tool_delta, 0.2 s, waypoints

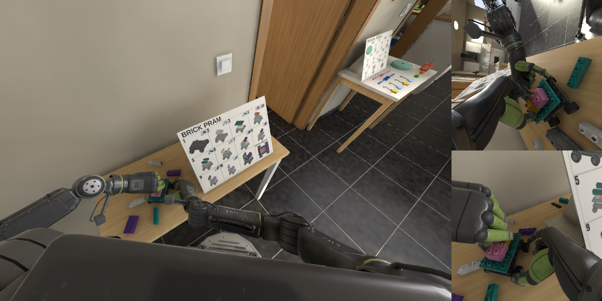R -230 634 244, -73 68 6, 9 0 100, 54, tips 19 0 124, 15 93 125, 6 44 73, -10 41 65, -22 40 59. L -279 580 257, 3 85 53, -100 0 5, 15, tips 15 -25 124, 15 -65 125, 7 -45 62, -10 -43 56, -22 -41 51. Base. Camera 1424, 0 80 59, 100 0 0

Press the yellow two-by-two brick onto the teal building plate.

R499500502500500500496t496503500i500498500m500500499r500500499l500500500 L504500506501500500485t504469489i505529488m500500500r500500500l501501501 B500500500
